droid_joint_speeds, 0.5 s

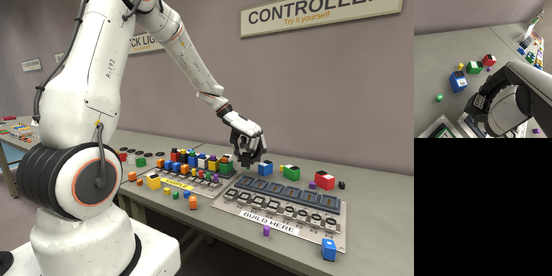R joints -4 20 107 -63 63 91, 628 -88 849, 2 1 -100, 26 -97 -1, 29, tips 21 40 177, 33 90 178, 9 90 178, -14 60 80, -31 59 73. Torso joints 421. Base. Camera -85 -353 1150, 82 51 -28, 52 -85 -4

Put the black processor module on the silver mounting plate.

[0.17, 0.08, 0.04, -0.01, 0.14, 0.28, 0.90, 0.000, 0.000, 0.000, 0.000, 0.000, 0.000, 0.000, 0.000, 0.000, 0.000, 0.000, 0.000, 0.000, 0.000, 0.000, 0.000, 0.000, 0.000, 0.000]
